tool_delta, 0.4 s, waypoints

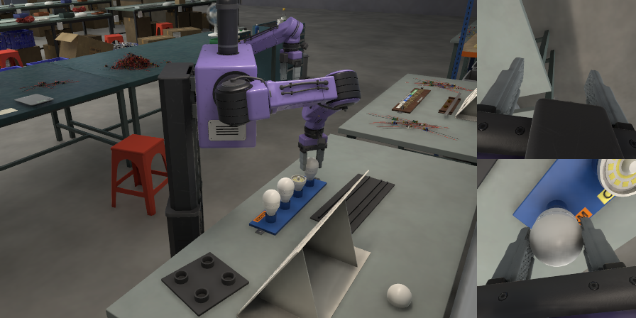R 266 677 1349, 0 100 1, -95 0 -32, 56. L 217 443 1713, 0 100 0, -51 0 86, 76. Base. Camera 770, 0 43 90, 100 1 0

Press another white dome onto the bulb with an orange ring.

R501499500501500500513 L500500500 B500500500
